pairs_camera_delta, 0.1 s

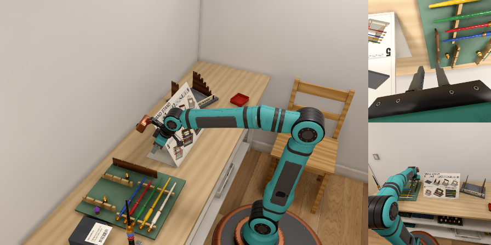R -140 126 1612, -45 63 64, -29 57 -77, 28. Camera 2004, 2 -80 -60

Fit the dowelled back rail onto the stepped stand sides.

position x=-53 y=+33 z=+7 rotation rx=+0.0 ry=+2.5 rz=+2.4
